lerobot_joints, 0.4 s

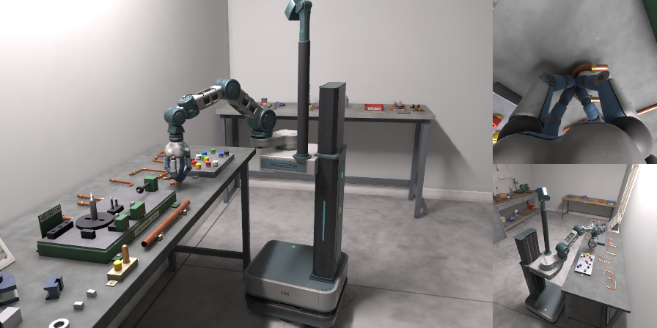R joints -53 -11 44 71 0 65 53, 369 572 47, 1 1 -100, 98 20 1, 8, tips 0 -13 158, 14 0 156, 0 14 156, -13 0 156. Torso joints 577. Base. Camera -564 1973 606, 38 -88 -29, -92 -40 -2
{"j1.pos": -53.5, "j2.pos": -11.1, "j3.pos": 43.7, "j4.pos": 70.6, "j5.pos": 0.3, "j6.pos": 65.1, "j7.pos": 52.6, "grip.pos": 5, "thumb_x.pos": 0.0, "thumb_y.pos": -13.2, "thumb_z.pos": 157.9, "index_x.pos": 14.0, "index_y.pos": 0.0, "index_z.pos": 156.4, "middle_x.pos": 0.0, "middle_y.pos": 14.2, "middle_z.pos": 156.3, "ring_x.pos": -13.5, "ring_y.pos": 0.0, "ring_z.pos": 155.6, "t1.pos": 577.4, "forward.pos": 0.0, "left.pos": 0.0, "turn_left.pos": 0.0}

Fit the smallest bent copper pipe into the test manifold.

{"j1.pos": -53.2, "j2.pos": -17.5, "j3.pos": 33.9, "j4.pos": 74.2, "j5.pos": 15.5, "j6.pos": 63.1, "j7.pos": 27.9, "grip.pos": 0, "thumb_x.pos": 0.0, "thumb_y.pos": 2.9, "thumb_z.pos": 149.6, "index_x.pos": -3.1, "index_y.pos": 0.0, "index_z.pos": 146.5, "middle_x.pos": 0.0, "middle_y.pos": -1.6, "middle_z.pos": 146.9, "ring_x.pos": 1.4, "ring_y.pos": 0.0, "ring_z.pos": 146.7, "t1.pos": 577.6, "forward.pos": 0.0, "left.pos": 0.0, "turn_left.pos": 0.0}
